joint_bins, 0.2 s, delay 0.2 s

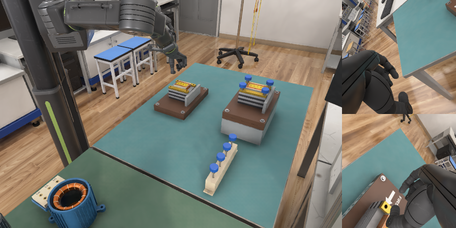R joints 99 37 -123 115 55 -39 41, 471 -75 121, 5 -16 -99, 59 80 -10, 14, tips 14 21 90, 14 58 92, 5 36 63, -8 33 55, -18 33 50. L joints 105 82 -119 125 65 -44 31, 453 289 181, 0 0 -100, -93 38 0, 16, tips 14 -20 90, 14 -59 92, 5 -36 62, -8 -34 55, -18 -33 50. Torso joints 741. Base. Camera 354 -1074 617, 7 81 -58, 99 -11 -3

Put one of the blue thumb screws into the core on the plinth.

128 128 128 128 128 128 128 163 129 114 130 129 140 129 128 128 128 128 128 128 128 128 128 128 128 128 128 128 128 128 49 128 128 128 128 128 128 128 128 128 128 128 128 128 128 128 128 128 128 128
